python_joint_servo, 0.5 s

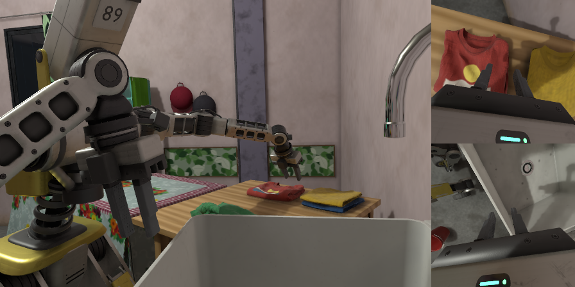R joints 63 56 -36 127 -89 115 -25, 358 -234 232, 15 9 -98, 99 -4 14, 34. L joints 69 82 -81 59 65 -60 -124, 387 753 88, 14 51 -85, 94 -33 -5, 46. Torso joints 307. Base. Camera 642 -620 400, -39 91 -12, 92 38 -5
right.servo_j([1.106, 0.983, -0.626, 2.225, -1.547, 2.011, -0.429])
right.gripper.move(0.034)
left.servo_j([1.205, 1.430, -1.413, 1.024, 1.140, -1.053, -2.163])
left.gripper.move(0.046)
torso.move(0.307)
base.move(0.000, 0.000, 0.000)

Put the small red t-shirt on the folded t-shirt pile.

left.servo_j([1.146, 1.361, -1.430, 0.925, 1.161, -0.988, -2.157])
